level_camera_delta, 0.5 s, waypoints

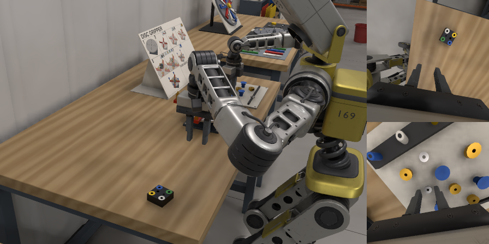R 242 633 1579, 0 100 0, 60 -1 80, 32. L 62 498 890, 0 100 0, -93 0 37, 33. Base. Camera 662, 2 45 89, 100 -5 0

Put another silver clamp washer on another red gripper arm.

R500509500500500500494 L500500500500500500500 B500500500
